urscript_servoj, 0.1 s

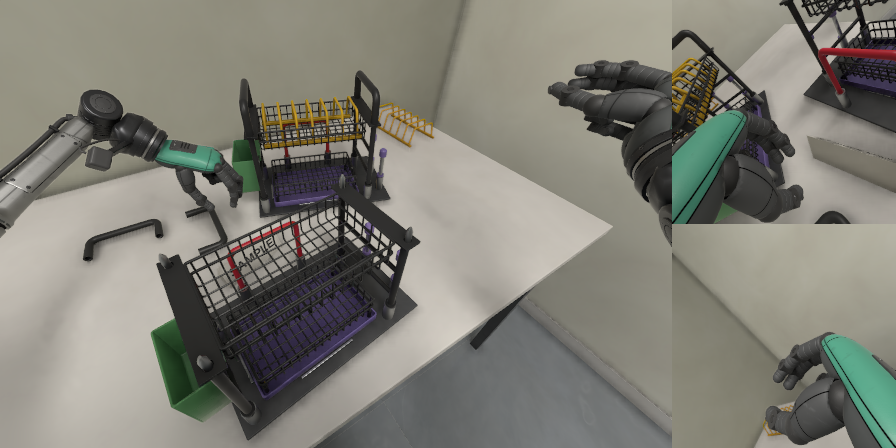R joints 10 40 12 141 4 -53 117, 536 -293 362, 88 48 -6, 48 -86 17, 25, tips 15 27 124, 23 67 125, 6 67 125, -10 40 66, -22 39 59. L joints 69 43 -44 67 102 -83 -62, 595 229 121, -2 -16 -99, -23 96 -15, 31, tips 15 -24 124, 24 -70 126, 6 -70 126, -9 -40 66, -21 -39 59. Torso joints 197. Base. Head 0 34. Camera 168 0 486, 71 0 -71, 0 -100 0
servoj([0.1782, 0.6963, 0.2092, 2.4595, 0.0778, -0.9312, 2.0422]) # right
rq_move(188) # right
set_thumb([0.015, 0.027, 0.124]) # right
set_index([0.023, 0.067, 0.125]) # right
set_middle([0.006, 0.067, 0.125]) # right
set_ring([-0.010, 0.040, 0.066]) # right
set_little([-0.022, 0.039, 0.059]) # right
servoj([1.2059, 0.7505, -0.7694, 1.1710, 1.7788, -1.4462, -1.0883]) # left
rq_move(172) # left
set_thumb([0.015, -0.024, 0.124]) # left
set_index([0.024, -0.070, 0.126]) # left
set_middle([0.006, -0.070, 0.126]) # left
set_ring([-0.009, -0.040, 0.066]) # left
set_little([-0.021, -0.039, 0.059]) # left
set_torso([0.197])
set_base([0.000, 0.000, 0.0000])
set_head([0.0002, 0.6008])

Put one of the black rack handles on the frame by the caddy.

rq_move(187) # right
set_index([0.023, 0.066, 0.125]) # right
set_little([-0.021, 0.039, 0.059]) # right
servoj([1.2201, 0.7409, -0.7979, 1.1052, 1.6776, -1.3637, -1.0294]) # left
rq_move(173) # left
set_base([0.000, 0.000, -0.0002])
set_head([-0.0010, 0.6008])
